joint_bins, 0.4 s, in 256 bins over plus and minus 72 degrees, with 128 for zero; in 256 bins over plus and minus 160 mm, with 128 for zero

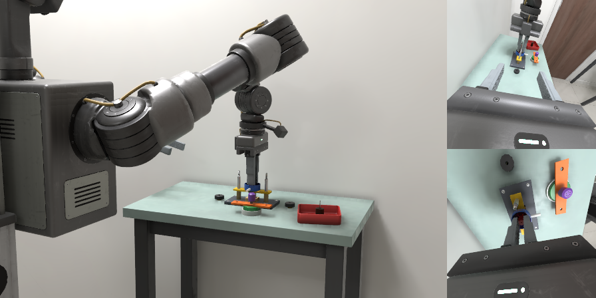R joints 120 27 -124 93 -69 25 57, 566 -264 66, 1 0 -100, -100 -9 -1, 11. L joints 105 29 -124 107 15 9 -88, 539 -36 133, 11 -96 -26, -99 -11 0, 70. Torso joints 562. Base. Camera -719 -887 379, 86 48 -16, 48 -87 1

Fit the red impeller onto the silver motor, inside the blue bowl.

130 128 129 129 127 129 128 60 128 128 128 129 128 128 128 162 128 128 128 128
